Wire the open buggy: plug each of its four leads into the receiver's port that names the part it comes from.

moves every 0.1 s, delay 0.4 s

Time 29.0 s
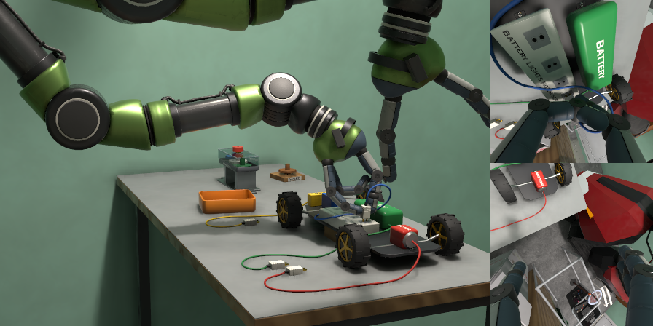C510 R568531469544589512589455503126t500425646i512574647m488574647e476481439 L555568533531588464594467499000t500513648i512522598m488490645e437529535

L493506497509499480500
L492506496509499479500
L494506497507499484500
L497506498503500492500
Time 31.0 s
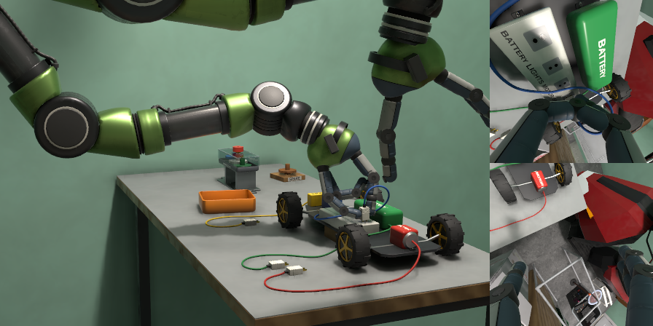C510 R568531469544589512589455503126t500425646i512574647m488574647e476481439 L555569533541585468590456498000t500513648i512522598m488490645e431534534

L506505501494500516500
L503505501498500508500
L499505499502500496500
L496504498506499487500
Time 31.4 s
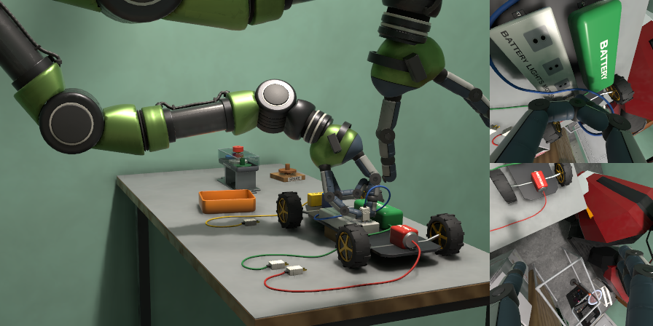C510 R568531469544589512589455503126t500425646i512574647m488574647e476481439 L555570533533588465593464499000t500513648i512522598m488490645e436530535

L495504498507499485500
L496504498505499489500
L498504499502500495500
L500503500500500501500
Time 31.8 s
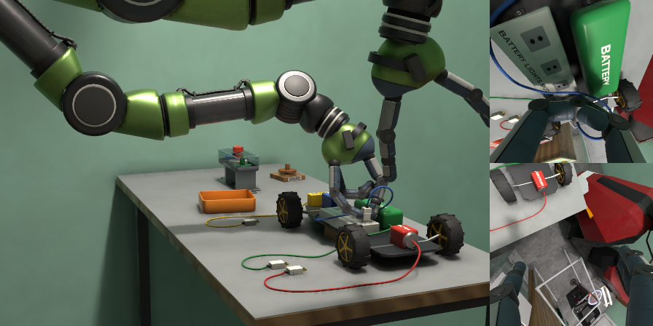C510 R568531469544589512589455503126t500425646i512574647m488574647e476481439 L556570533522589460597476500000t500511648i512522598m488488645e442525537

L500500500
L500498501
L500498501
hold
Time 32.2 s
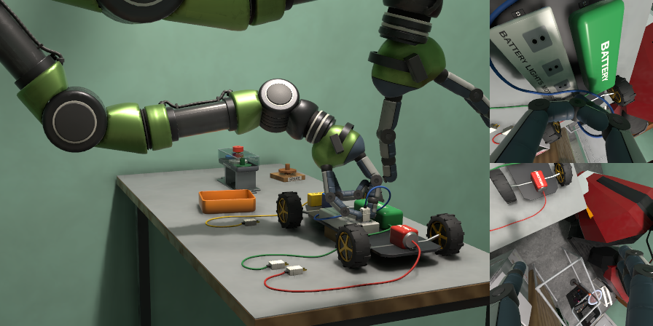C510 R568531469544589512589455503126t500425646i512574647m488574647e476481439 L555570533534587465593463499000t500512648i512522598m488489645e435531535

hold
Lt500513500m500488500
Lt500514498m500490498
Lt500512497
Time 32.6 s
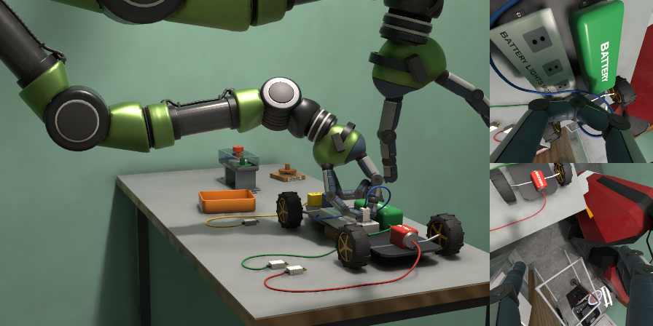C510 R569531469544589512589455503126t500425646i512574647m488574647e476481439 L555570533532588465594465499000t500512648i512522598m488489645e436530535

Lt500506499m500488499
L499498499t500500501m500493502
Lt500496502m500496502
Lt500492503m500500503
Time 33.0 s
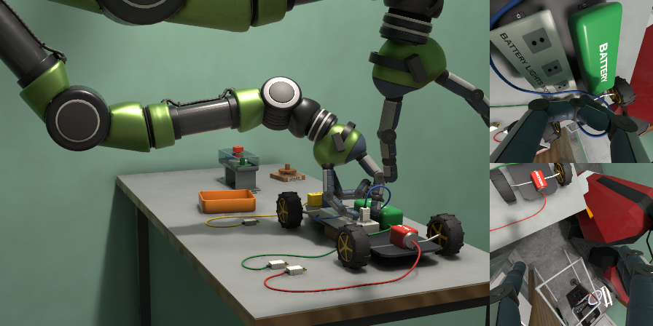C510 R569531469544589512589455503126t500425646i512574647m488574647e476481439 L556570534532588465594465499003t500522647i512522598m488482644e436530535

Lt500494501m500500503
Lt500498500m500500503
Lt500502499m500499503
L499501499
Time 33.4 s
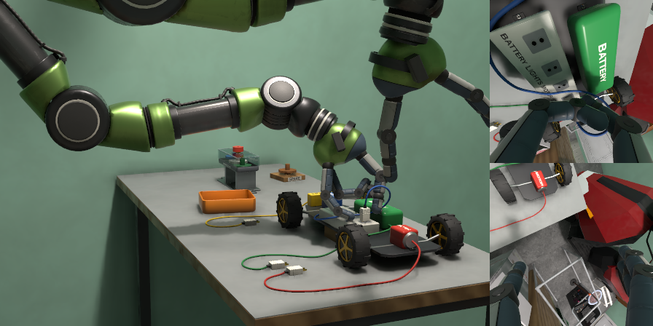C510 R569531469544589512589455503126t500425646i512574647m488574647e476481439 L556569534532588465594465499007t500522647i512522598m488476645e436530535

Lm500497501
Lm500495499
Lm500494497
L500500498500501500500m500491497
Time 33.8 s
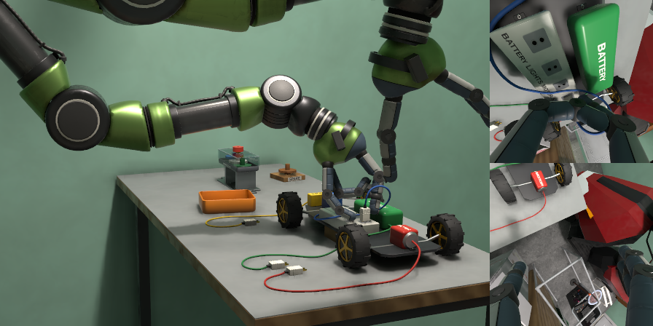C510 R569531469544589512589455503126t500425646i512574647m488574647e476481439 L555569534532588465594465499001t500518648i512522598m488477647e436530535

L500496497499501501500m500492497
L500494497498501501500m500493499
Lm500499501
Lt500499499m500504503
Lm500506503
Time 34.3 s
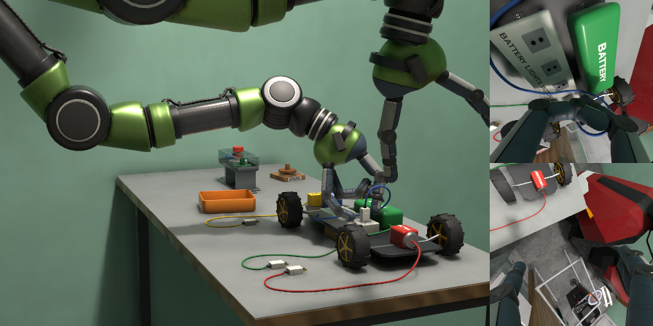C510 R569531469544589512589455503126t500425646i512574647m488574647e476481439 L556569534532588465594465499004t500519647i512522598m488475644e436530535

Lt500498499
Lt500499499
Lt500491499m500508500
Lm500516498
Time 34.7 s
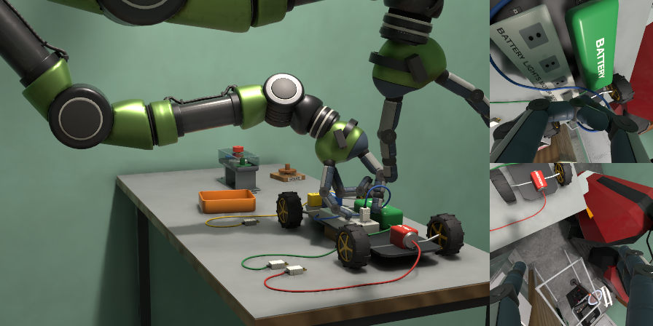C510 R569531469544589512589455503126t500425646i512574647m488574647e476481439 L556568533531588463594466499006t500519647i512522598m488470645e437529535

Lm500516498
Lt500496500m500516497
Lt500494499m500517495
Lt500492498m500518493
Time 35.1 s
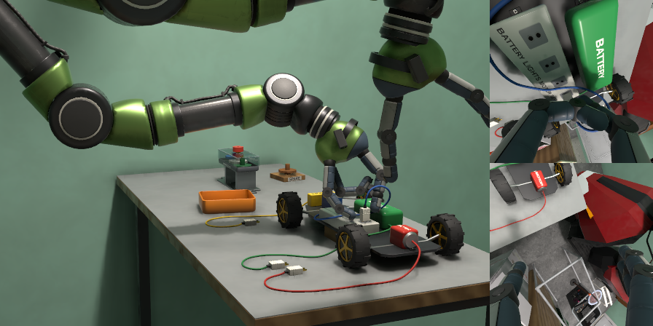C510 R569531469544589512589455503126t500425646i512574647m488574647e476481439 L556568533531588463594466499002t500517646i512522598m488475646e437529535

Lt500489496
Lt500487495
Lt500485493
Lt500483491m500516493
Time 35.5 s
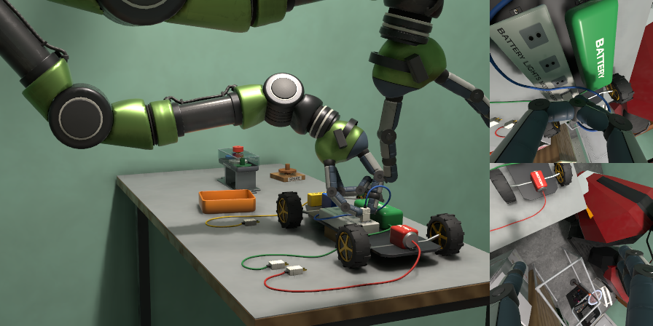C510 R569531469544589512589455503126t500425646i512574647m488574647e476481439 L556568533531588463594466499000t500512646i512522598m488487646e437529535

hold
hold
hold
L501501499499500505500
L502503500497500509500
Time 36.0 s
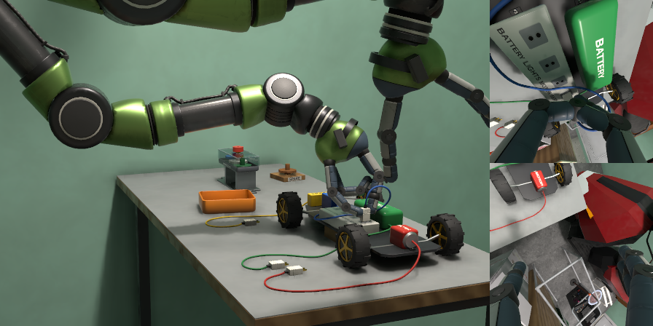C510 R569531469544589512589455503126t500425646i512574647m488574647e476481439 L556568533531588463594466499000t500510646i512522598m488487646e437529535

L504505500495500513500
L504507501495500513500
L503507500496500510500
L500506500499500504500
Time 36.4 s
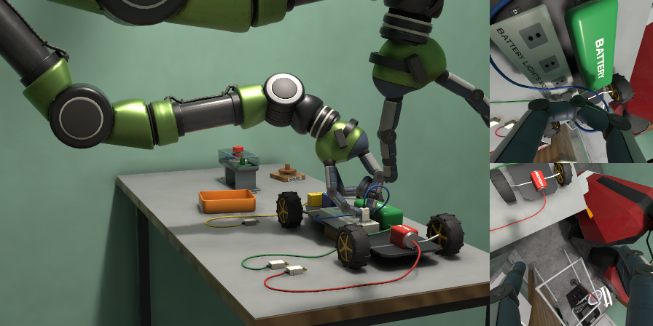C510 R569531469544589512589455503126t500425646i512574647m488574647e476481439 L556568533530588463594467499000t500509645i512522598m488486646e438529535

L497506499502499495500t500503502
L494505498506499486500t500504503
L492505497508499480500t500505504
L493504497509499478500t500501502
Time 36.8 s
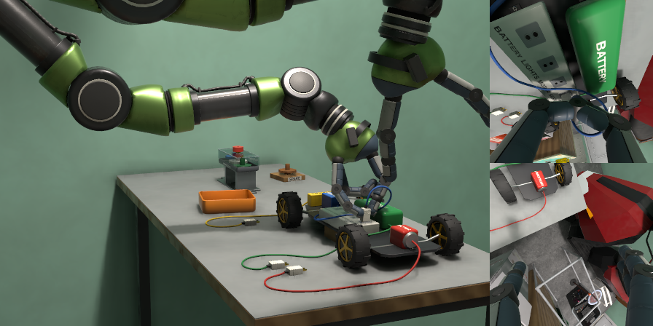C510 R568531469545589512589455503126t500425646i512574647m488574647e476481439 L557569533517589458598481500000t500508644i512522598m488485646e446522538

L495504497507500484500t500495499
L498503498504500492500t500487495
L502503499499500504500
L505502501495500512500t500490495
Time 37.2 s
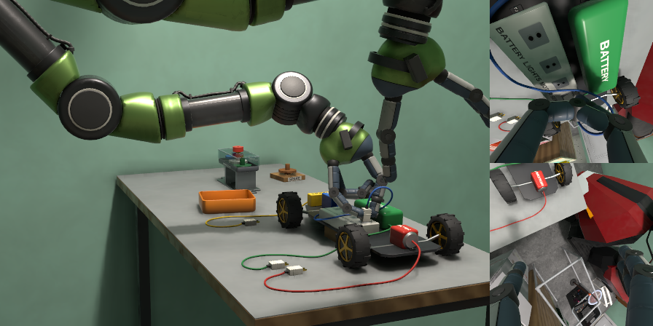C510 R568531469544589512589455503126t500425646i512574647m488574647e476481439 L556569533527588461596470499000t500514648i512522598m488490645e439527536

L506502501494500514500t500486492
L505502501496500511500t500484490
L502502501499499504500t500482489
L500501500501499499500t500480488
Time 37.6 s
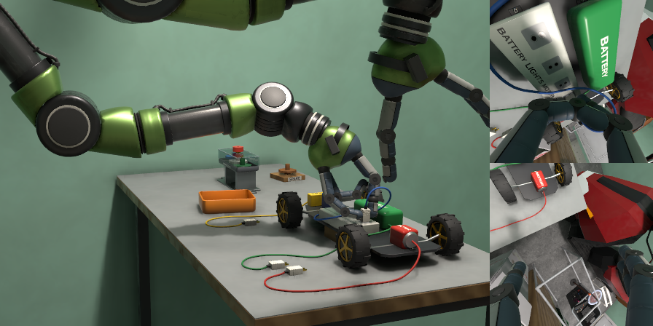C510 R568531469544589512589455503126t500425646i512574647m488574647e476481439 L555570532537586466591459497000t500515648i512522598m488492644e433532534

L499498500t500479490
L499495501
L499495501501500498500
hold
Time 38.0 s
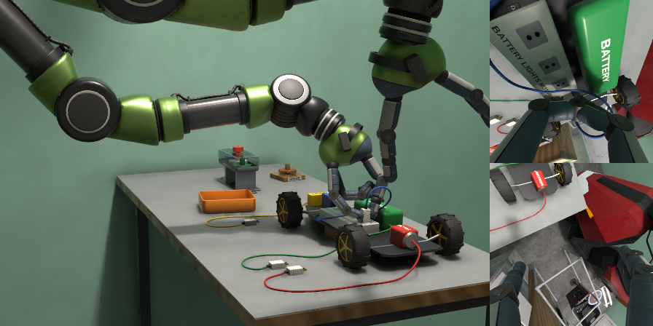C510 R569531469544589512589455503126t500425646i512574647m488574647e476481439 L556570533525588461596472499000t500511645i512522598m488488645e440527536

hold
hold
Lt500510502m500498499
Lt500519502m500489499
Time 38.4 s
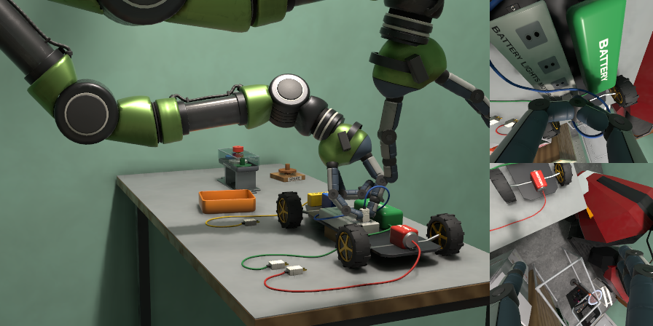C510 R569532469544589512589455503126t500425646i512574647m488574647e476481439 L556570533527588462595470499000t500508644i512522598m488486646e439528536

Lt500518501m500490498
Lt500517500m500490498
Lt500501500m500494500
Lt500496501m500498502
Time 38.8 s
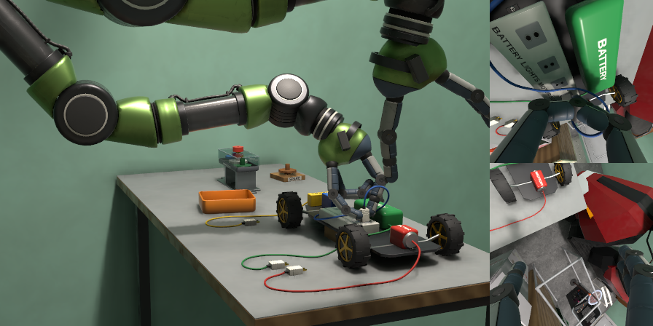C510 R569531469544589512589455503126t500425646i512574647m488574647e476481439 L556569533528588462595469499000t500508644i512522598m488485646e439528536

Lt500491501m500501502
hold
hold
hold
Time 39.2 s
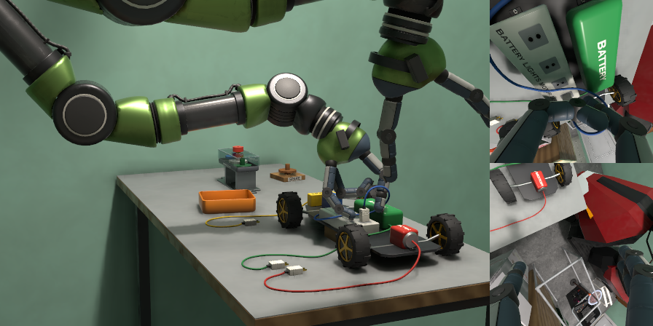C510 R569531469544589512589455503126t500425646i512574647m488574647e476481439 L556569533528588462595469499009t500525645i512522598m488474644e439528536

hold
L497498499502500496500
L496497499503500493500
L496497498503500493500
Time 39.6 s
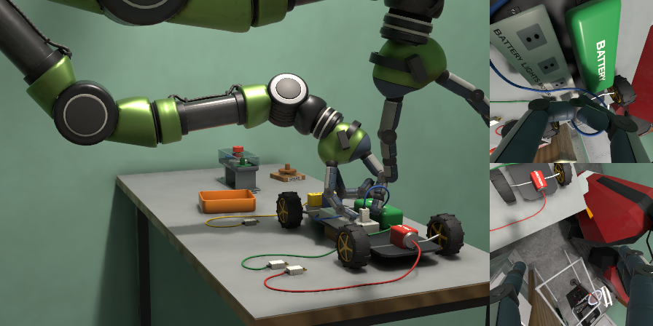C510 R569531469544589512589455503126t500425646i512574647m488574647e476481439 L556569533528588462595469499001t500517646i512522598m488475646e439528536

hold
L498498499501500498500
hold
hold
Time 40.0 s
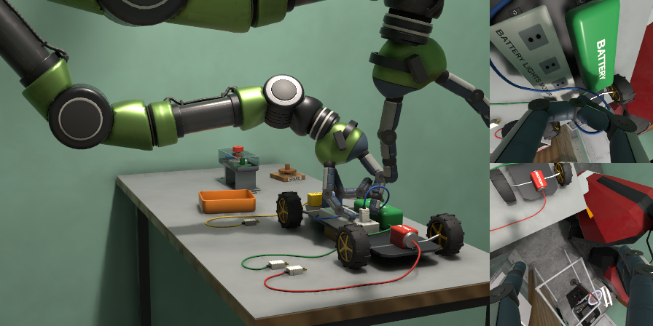C510 R569532469544589512589455503126t500425646i512574647m488574647e476481439 L556569533532587464594465498000t500516646i512522598m488475646e437529535

hold
Lt500492500m500512501
Lt500493500m500516498
Lm500517497
L499499499t500496499m500516495
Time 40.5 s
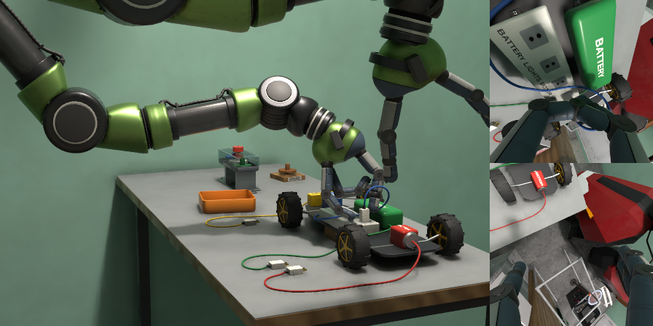C510 R569531469544589512589455503126t500425646i512574647m488574647e476481439 L556568533535587465593462498000t500516646i512522598m488475646e435531535

Lt500494497m500519492
Lt500492496m500519491
Lt500490495
Lt500488494
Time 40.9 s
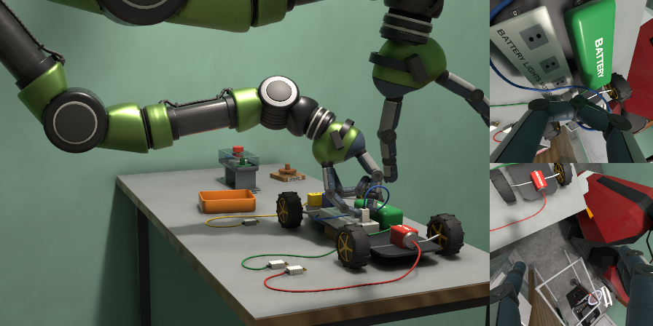C510 R569531469544589512589455503126t500425646i512574647m488574647e476481439 L556568533535587465593462498000t500511647i512522598m488486646e435531535

Lt500486493
Lt500484493
hold
hold
L500502499499500503500
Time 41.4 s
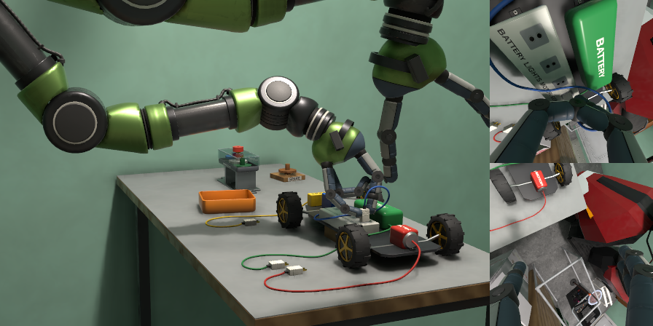C510 R569531469544589512589455503126t500425646i512574647m488574647e476481439 L555569533534587465593462498000t500511646i512522598m488488646e435531535

L501505499498500506500
L502506499497500508500
L502507500496500510500
L502507500496500510500
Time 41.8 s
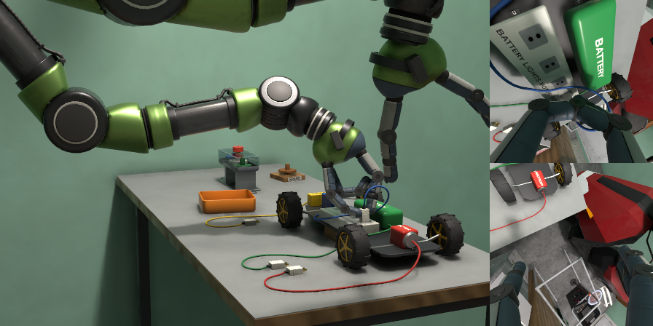C510 R569531469544589512589455503126t500425646i512574647m488574647e476481439 L556568533534587465593462498000t500510645i512522598m488487646e435531535

L502507500497500510500
hold
Lt500501501
L498506499502500497500t500502502
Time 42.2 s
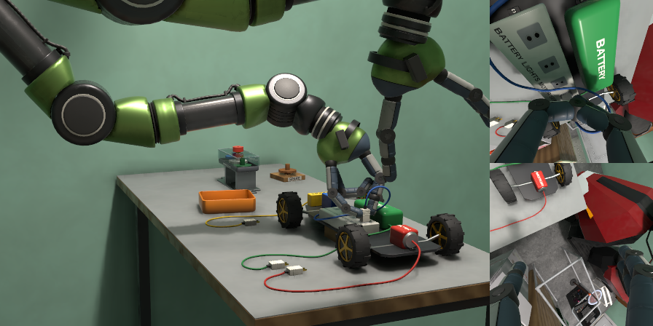C510 R568531469545589512589455503126t500425646i512574647m488574647e476481439 L556569533528588462595469499000t500509645i512522598m488487645e439527536

L496504499504500493500t500503502
L497500499504499490500t500500501
L498497499504499491500t500496499
L499496500t500491497
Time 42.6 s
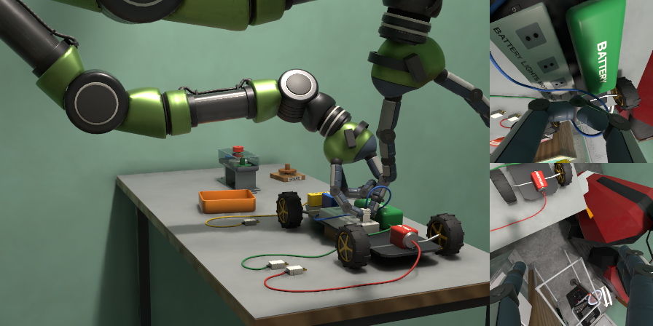C510 R568531469544589512589455503126t500425646i512574647m488574647e476481439 L557569533520589459597477499000t500508645i512522598m488486645e444524537

hold
hold
Lt500495497
Lt500491495
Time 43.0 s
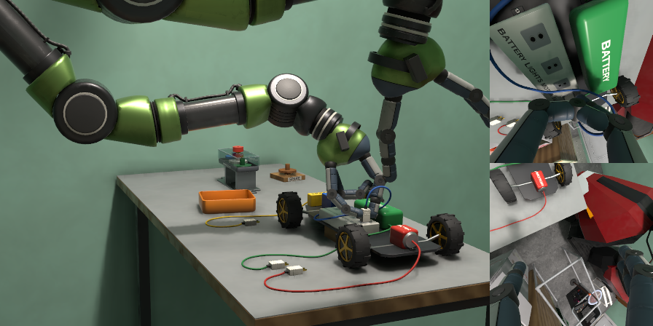C510 R568531469544589512589455503126t500425646i512574647m488574647e476481439 L556570533528588462595470499000t500514648i512522598m488490644e439528536

Lt500488492
Lt500507497m500489499
Lt500514498m500491498
Lt500517500m500491498
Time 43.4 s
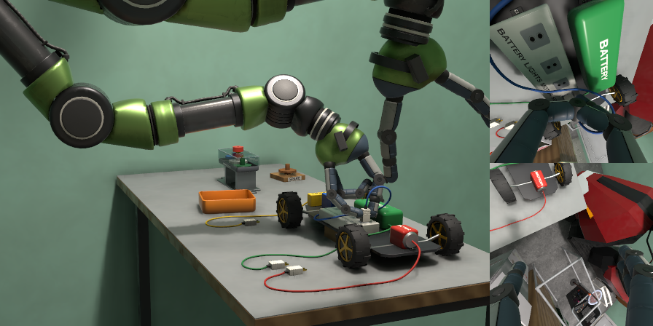C510 R569531469544589512589455503126t500425646i512574647m488574647e476481439 L556569533530588463595468498000t500513648i512522598m488490644e437529535

L499499499t500512502m500488499
Lt500498502m500491503
Lt500492502m500495503
Lt500492502
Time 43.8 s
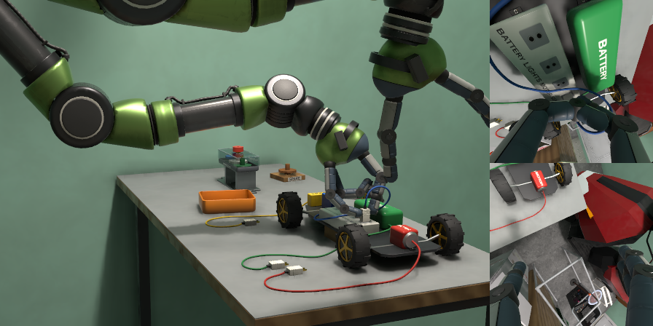C510 R569531469544589512589455503126t500425646i512574647m488574647e476481439 L556569533530588463594467499000t500517644i512522598m488485643e438529535

Lm500501502
hold
Lm500501501
hold
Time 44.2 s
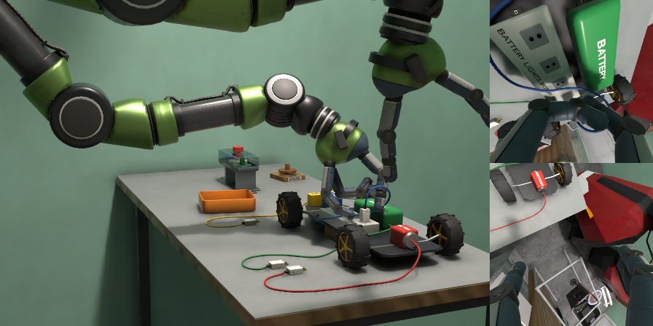C510 R569531469544589512589455503126t500425646i512574647m488574647e476481439 L556569533530588463594467499009t500525646i512522598m488475644e437529535

hold
L498487503
L496474508501501500500
L494457513504503498500
L492447516508506497500
L489442514513509495500
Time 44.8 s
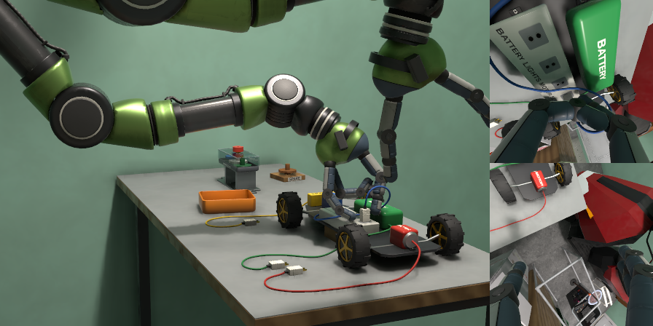C510 R569531469544589512589455503126t500425646i512574647m488574647e476481439 L556569533530588463594467499002t500518647i512522598m488475646e437529535

L486444510516511494500
L482451501518513493500
L477460492519513493500
L474472482519514493500
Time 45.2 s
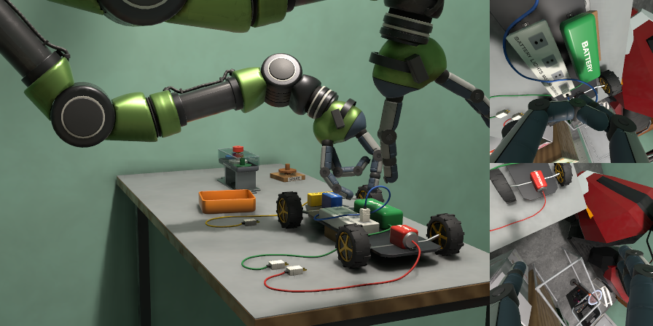C510 R569531469544589512589455503126t500425646i512574647m488574647e476481439 L555558537531589466594466495002t500518647i512522598m488476646e437529537

L472482475520514493500
L472492471520514493500
L473497469519514493500
L474501469519514493500
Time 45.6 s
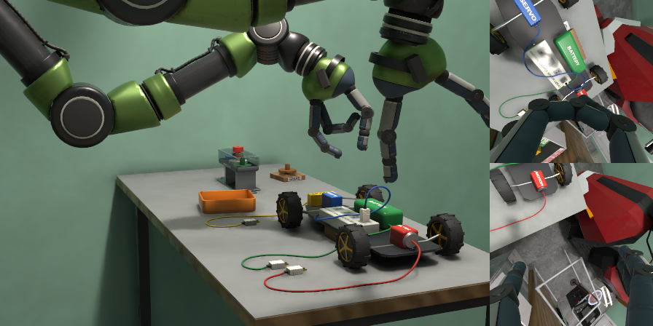C510 R569531469544589512589455503126t500425646i512574647m488574647e476481439 L551543539534591477590462478002t500518647i512522598m488476646e437530536

L475503469519513493500
L475504470519513492500
L475504470519513492500
L475504470519514493500
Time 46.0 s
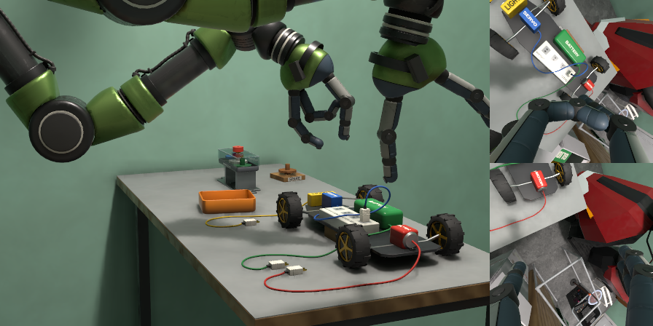C510 R569531469544589512589455503126t500425646i512574647m488574647e476481439 L541537531540591495580462453002t500518647i512522598m488476646e429535531

L476504470519514493500
L476504471519514493500
L476505471519514493500
L475505471519513492500
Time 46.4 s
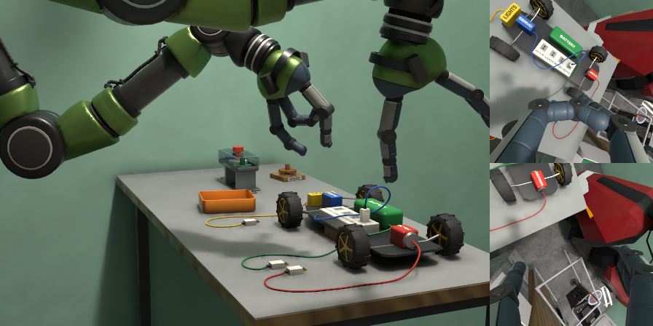C510 R569531469544589512589455503126t500425646i512574647m488574647e476481439 L533538521548587508568468433002t500518647i512522598m488476646e420540525

L475507471520513492500
L476510471519513492500
L477515471520514493500
L480522473519514493500
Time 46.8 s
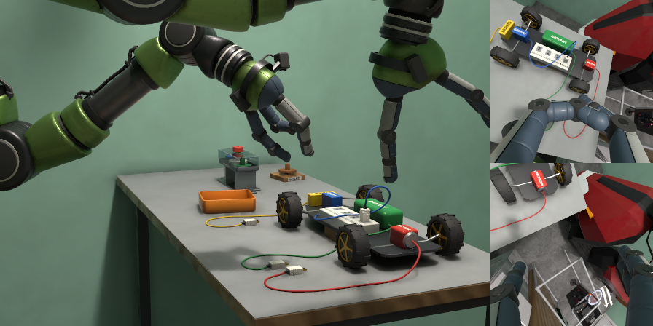C510 R569531469544589512589455503126t500425646i512574647m488574647e476481439 L525540512558580518553480418002t500518647i512522598m488476646e410544521

L483529476519514493500
L488538483519514493500
L494544489519513493500
L500550495519513493500
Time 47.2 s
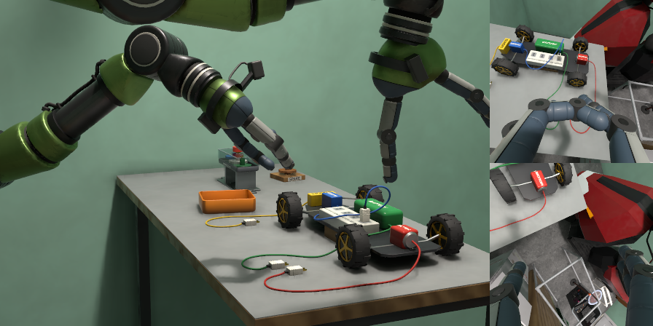C510 R569531469544589512589455503126t500425646i512574647m488574647e476481439 L517543502568569525539496408002t500518647i512522598m488476646e398547520

L504552499517512493500
L506548502513510494500
L505540503509507496500
L503525502
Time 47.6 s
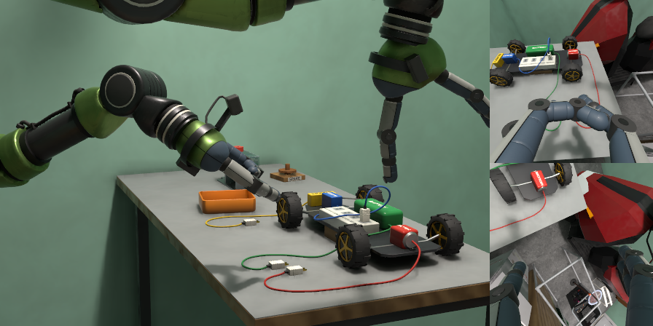C510 R569531469544589512589455503126t500425646i512574647m488574647e476481439 L513554496578557528524514404002t500518647i512522598m488476646e388548521

L501512501
hold
hold
hold
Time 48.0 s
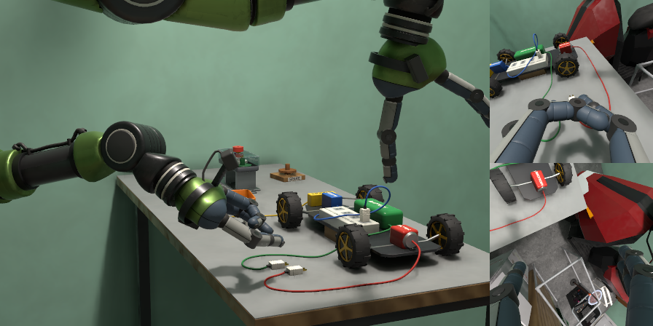C510 R569531469544589512589455503126t500425646i512574647m488574647e476481439 L515570496585546527514529405002t500518647i512522598m488476646e383548523

Lt500499499m500507501
Lt500499498
Lt500500498m500506500
hold
hold
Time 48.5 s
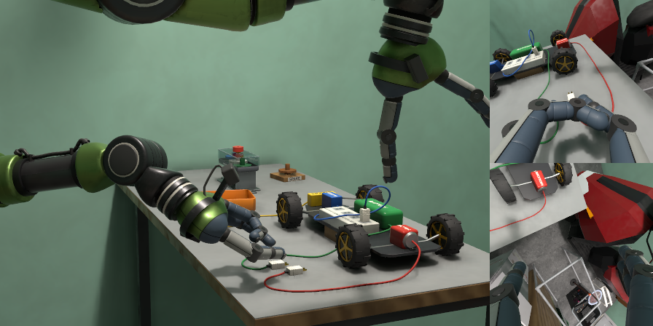C510 R569531469544589512589455503126t500425646i512574647m488574647e476481439 L516573496585545526513531406002t500518647i512522598m488476646e383548523

hold
hold
hold
hold
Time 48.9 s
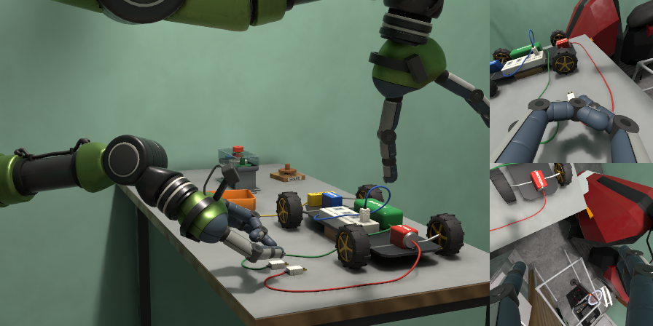C510 R569531469544589512589455503126t500425646i512574647m488574647e476481439 L516573496585545526513531406000t500517645i512522598m488482646e383548523

L503503501
L508508503
L512512505
L513515507
L512515506
L510515505
L507512503
L504510502
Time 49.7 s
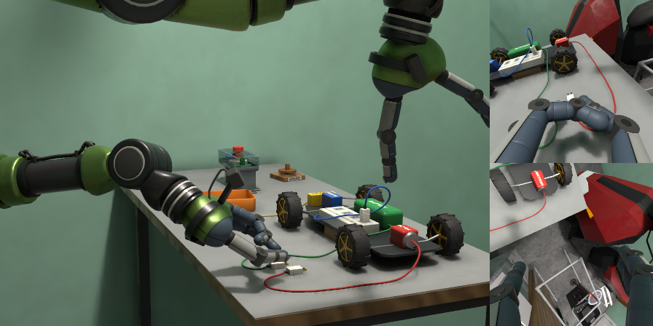C510 R569531469544589512589455503126t500425646i512574647m488574647e476481439 L518575497585545526513531406000t500517645i512522598m488482646e385548522

L502506501
hold
Lm500499501
Lm500498501
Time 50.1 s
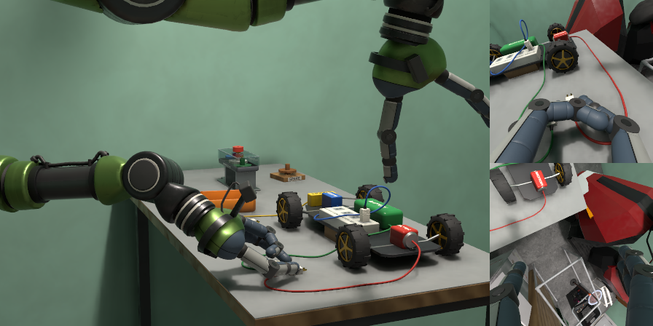C510 R569531469544589512589455503126t500425646i512574647m488574647e476481439 L522580499585545526513531406000t500517645i512522598m488482646e388548521

Lm500498502
Lm500497502
hold
L499500501m500497501
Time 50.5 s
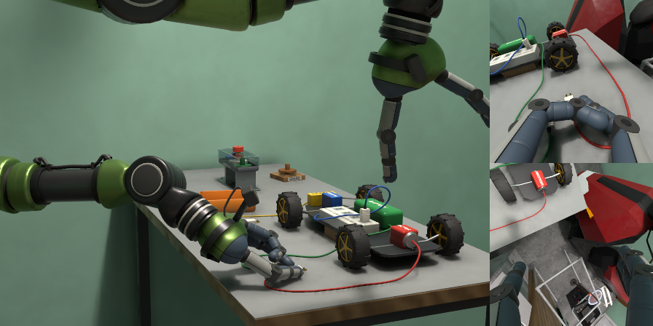C510 R569531469544589512589455503126t500425646i512574647m488574647e476481439 L523581499585545527513531406000t500517645i512522598m488483646e389548521

hold
Lm500497500
Lm500497499
hold
Lm500498499
Lm500499499
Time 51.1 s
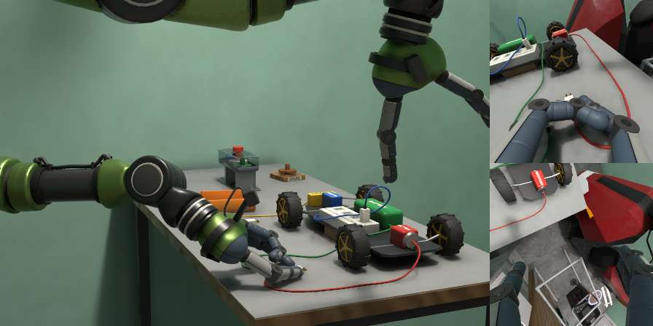C510 R569531469544589512589455503126t500425646i512574647m488574647e476481439 L523581499585545527513531406000t500517645i512522598m488482647e389548521

Lm500501500
Lm500502501
Lm500502501
L499501500
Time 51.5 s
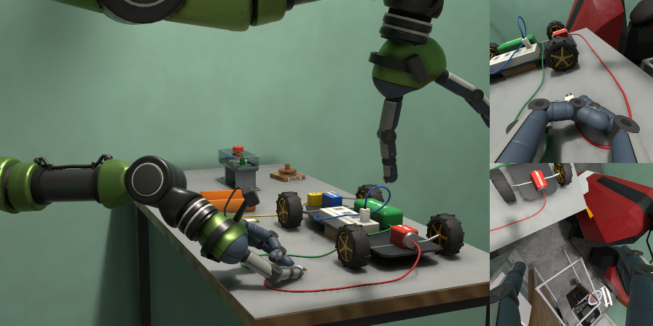C510 R569531469544589512589455503126t500425646i512574647m488574647e476481439 L523582499585545526513531406000t500517645i512522598m488480646e389548521

hold
Lt500500501
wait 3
L499501500t500499500m500505500
Lt500492500m500517495
Lt500485499
Lt500484499
Lt500482496m500519492
